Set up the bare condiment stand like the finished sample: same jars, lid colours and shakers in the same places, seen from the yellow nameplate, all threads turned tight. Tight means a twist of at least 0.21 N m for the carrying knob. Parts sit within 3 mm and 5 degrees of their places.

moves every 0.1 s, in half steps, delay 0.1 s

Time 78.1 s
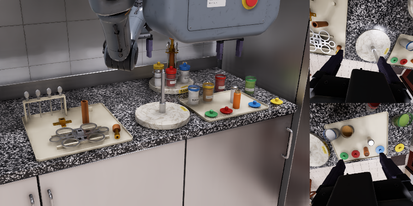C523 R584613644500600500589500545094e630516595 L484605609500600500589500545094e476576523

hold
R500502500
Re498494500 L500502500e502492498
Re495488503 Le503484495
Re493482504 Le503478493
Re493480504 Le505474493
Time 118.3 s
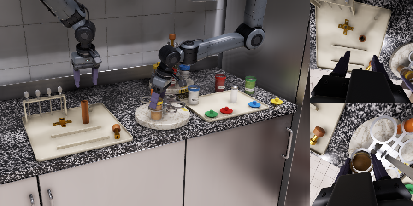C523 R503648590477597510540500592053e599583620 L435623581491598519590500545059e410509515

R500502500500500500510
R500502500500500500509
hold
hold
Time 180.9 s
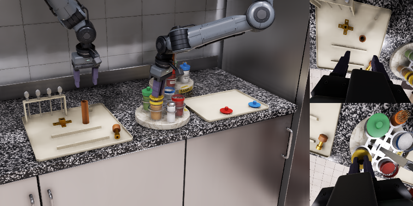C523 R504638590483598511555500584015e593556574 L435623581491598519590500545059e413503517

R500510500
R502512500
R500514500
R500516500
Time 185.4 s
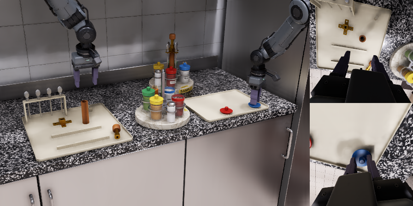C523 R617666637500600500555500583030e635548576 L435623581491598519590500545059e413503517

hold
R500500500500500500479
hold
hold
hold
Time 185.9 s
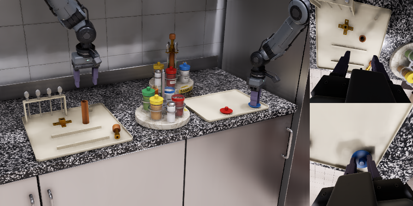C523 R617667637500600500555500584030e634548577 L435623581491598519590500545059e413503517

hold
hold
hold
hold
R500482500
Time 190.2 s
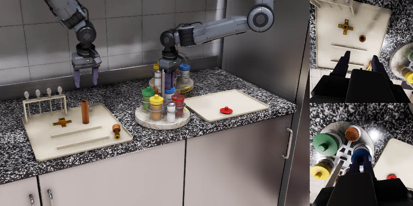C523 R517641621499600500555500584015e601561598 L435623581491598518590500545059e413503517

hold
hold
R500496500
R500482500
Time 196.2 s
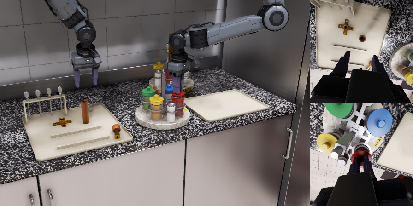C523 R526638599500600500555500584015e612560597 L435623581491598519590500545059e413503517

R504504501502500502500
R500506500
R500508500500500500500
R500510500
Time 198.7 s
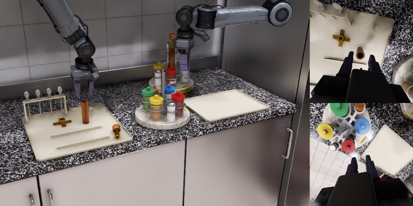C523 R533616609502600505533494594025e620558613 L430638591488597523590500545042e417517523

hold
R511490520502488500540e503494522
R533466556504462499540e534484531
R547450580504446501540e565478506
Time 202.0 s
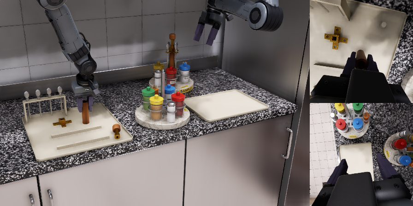C523 R553596643468593481448500585080e598556572 L430655591488597523589500545027e424528527

hold
hold
L500480500
L502458500
L509436504e475460487
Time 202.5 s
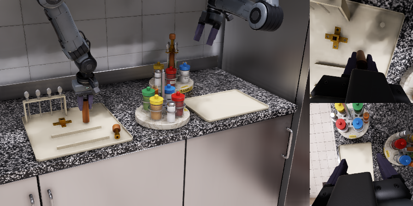C523 R553596644468593481448500585080e598556572 L430652591488597523589500545027e423527527

L528420514500498502500e475458487
L555424527501494506500e488480494
L582436535504492507500
L596442542504490509500
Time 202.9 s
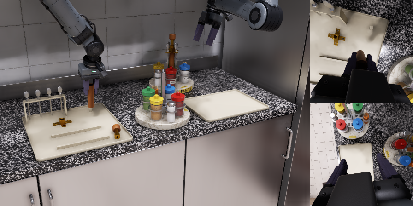C523 R553596643468593481448500585080e598556572 L439635595484596524588503548027e419520524

L593442541502490510500
L593442541502492510500
L591442541504492509500
L593442541504490507500
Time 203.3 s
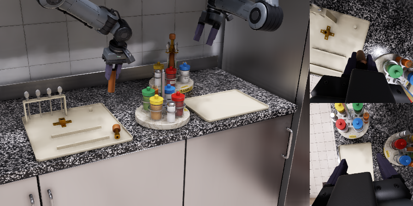C523 R553596643468593481448500585080e598555572 L460622604476594525584508554027e423528527

L595440538502490508500
L596440528501490504500
L600442514500492498500
L602444498498492492500
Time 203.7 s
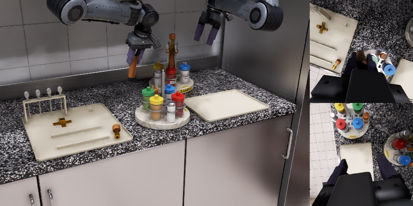C523 R553596644468593481448500585080e598555572 L481609611471593524579509560027e435541533

L603446485499490486500e569544499
L598452478496490484500e566536491
L585462477496492484500e554528496
L558488483497496488500
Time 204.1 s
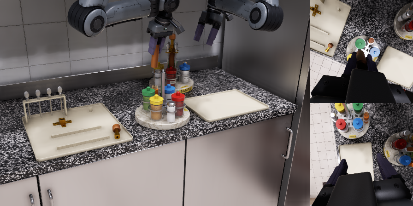C523 R553596643468593481448500585080e598555572 L504597608479596520575503566027e450551534

L528512490499498494500
L512514497
hold
hold
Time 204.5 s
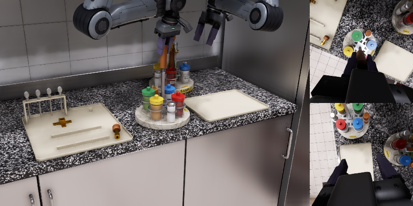C523 R553596644468593481448500585080e598556572 L510598606483597519575500567027e454553534

hold
L498502500500500498500
L497504503
L497508503500500498500
L498510502
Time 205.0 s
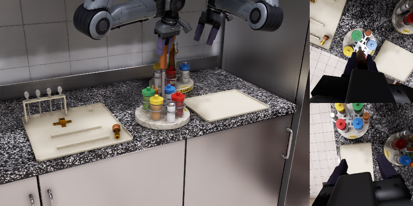C523 R553597643468593481448500585080e598556572 L509599606484597519575500567027e454553533

L500510500
L500510500
L500512500
L500512500
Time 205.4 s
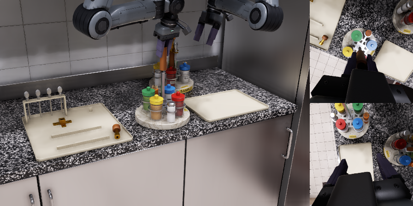C523 R553596643468593481448500585080e598556572 L509601607484597519574499567027e453553534

L500510500
L500510500
L500510500
L500506500
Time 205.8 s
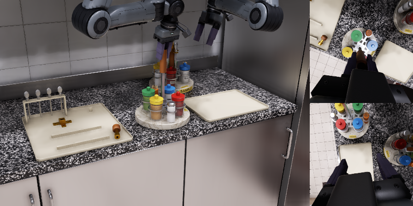C523 R553596643468593481448500585080e598556572 L509604607484597519575499567027e453552534

hold
hold
L500518500
L500538500
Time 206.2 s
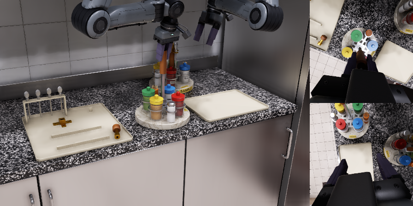C523 R553596643468593481448500585080e598556572 L509604607484597519574499567027e452552535

L498552500
L500562500
L500566500
L500566500
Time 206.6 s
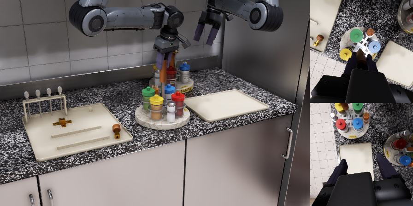C523 R553596643468593481448500585080e598556572 L509615607484597519574499567027e449551540

L502562500
L502554500
L500538500
L502522498
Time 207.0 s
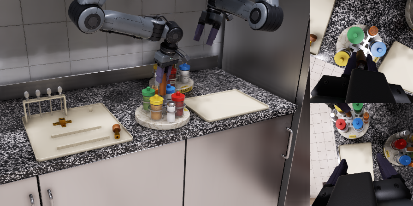C523 R553596643468593481448500585080e598556572 L509629607484597519574499567027e447551547

L502510500
L500502500
hold
hold
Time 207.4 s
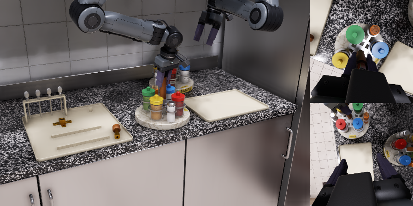C523 R553596643468593481448500585080e598556572 L509632607484597519574499567027e447551548

L500500500500500500510
L500500500500500500509
hold
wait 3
L500496500
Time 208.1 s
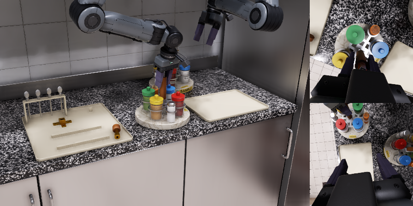C523 R553596643468593481448500585080e598556572 L509632607484597519574499567036e447551548

L500480500
L500458500
L500430500
L494410501500498500500
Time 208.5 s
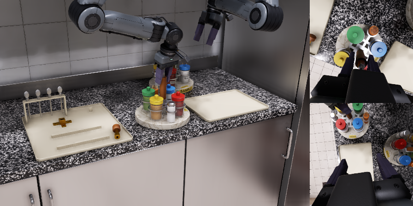C523 R553596644468593481448500585080e598556572 L509627607484597519575499567036e447551546

L463420508500486500500
L426446517500474500500
L402490518498468500500
L391528518498464500503
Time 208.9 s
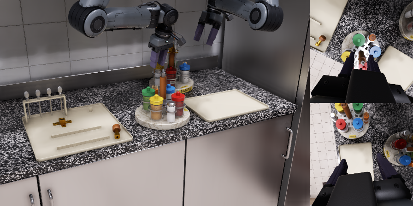C523 R553596643468593481448500585080e598556572 L501611609483597517567499574036e451551532

L388546513500462500500
L388550505502460500500
L390552492500460500500
R500500500 L389552482500462500500e532502476
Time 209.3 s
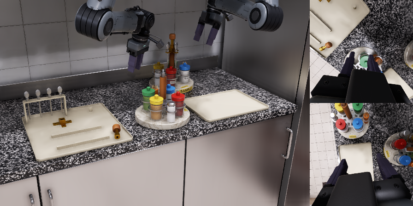C523 R553596643468593481448500585080e598556572 L477619611480597511544499590039e458551521

L391552473500462500500e529502481
L392550465500462500500e530504487
L397550462500462500500e530506495
L395550462500462500500e524508507
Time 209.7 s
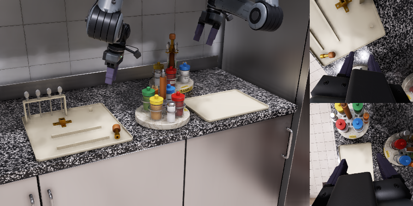C523 R553596643468593481448500585080e598556572 L452631605478598504516500599039e467552516

L396550464500462500500e516510517
L398548464500464500500e506512527
L398548464500464500500e498512535
L398548464500464500500e487510542
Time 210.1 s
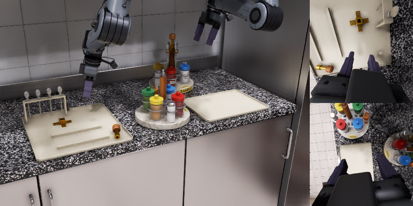C523 R553596643468593481448500585080e598556572 L429642597479598497486500599039e471555520

L409548467500466500500e478506546
L422548472500470500500e471504545
L451544482500482500500e475502534
L480534492500494500500e482500522
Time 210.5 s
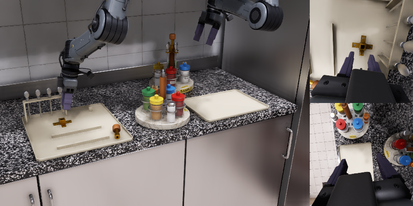C523 R553596643468593481448500585080e598555572 L409653589481598492461500592039e467557530

L498520498
hold
hold
hold
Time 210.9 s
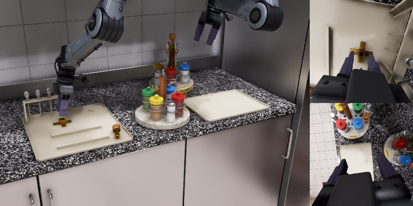C523 R553596643468593481448500585080e598556572 L406658588481598491459500591039e464557534

L500520498
L498540498500498500500
L498544502
L500538502
